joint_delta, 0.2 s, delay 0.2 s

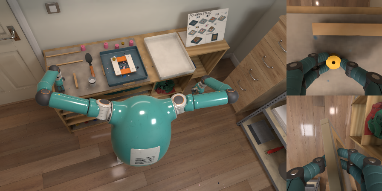R joints 106 118 -123 114 93 -51 -3, 302 -528 -15, 1 0 -100, 96 27 1, 9, tips 0 -13 144, 12 13 146, -12 11 146. L joints 73 108 -78 98 -76 62 16, 394 547 32, 0 0 -100, 99 16 0, 19, tips 0 19 146, 12 -18 147, -12 -16 147. Torso joints 423. Base. Camera -428 199 1476, 44 -17 -88, -12 -98 13

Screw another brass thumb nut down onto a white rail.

R500501501501498500501492t500519491i500483493m500485493 L514513519511506535506483t500482492i500512495m500513495 B500500500
